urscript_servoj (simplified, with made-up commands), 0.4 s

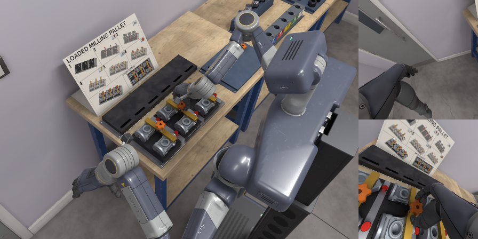R joints 26 97 -108 112 55 -84 114, 457 -102 103, 0 0 -100, 93 -37 0, 42, tips 14 18 124, 23 75 125, 6 75 126, -10 41 59, -22 40 54. L joints 87 87 -59 107 72 -98 31, 403 439 271, -13 7 -99, -93 -35 10, 96, tips 15 12 123, 21 -106 124, 4 -106 125, -13 -107 122, -28 -104 102. Torso joints 610. Base. Camera -4 662 1215, 31 -50 -81, -83 -56 3
right: servoj([0.4575, 1.6915, -1.8811, 1.9545, 0.9521, -1.4745, 1.9964])
right: rq_move(143)
right: set_thumb([0.014, 0.018, 0.124])
right: set_index([0.023, 0.075, 0.125])
right: set_middle([0.006, 0.075, 0.126])
right: set_ring([-0.010, 0.041, 0.059])
right: set_little([-0.022, 0.040, 0.054])
left: servoj([1.5139, 1.5232, -1.0367, 1.8591, 1.2619, -1.7095, 0.5355])
left: rq_move(0)
left: set_thumb([0.015, 0.012, 0.123])
left: set_index([0.021, -0.106, 0.124])
left: set_middle([0.004, -0.106, 0.125])
left: set_ring([-0.013, -0.107, 0.122])
left: set_little([-0.028, -0.104, 0.102])
set_torso([0.610])
set_base([0.000, 0.000, 0.0000])

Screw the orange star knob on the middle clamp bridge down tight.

right: servoj([0.7578, 1.7764, -1.9408, 2.0189, 0.9427, -0.7899, 1.1980])
right: rq_move(141)
right: set_thumb([0.015, 0.018, 0.124])
right: set_index([0.024, 0.076, 0.125])
right: set_ring([-0.010, 0.040, 0.065])
right: set_little([-0.021, 0.040, 0.058])
left: servoj([1.5122, 1.5251, -1.0358, 1.8552, 1.2629, -1.7098, 0.5334])
set_torso([0.609])
set_base([0.000, 0.000, 0.0002])
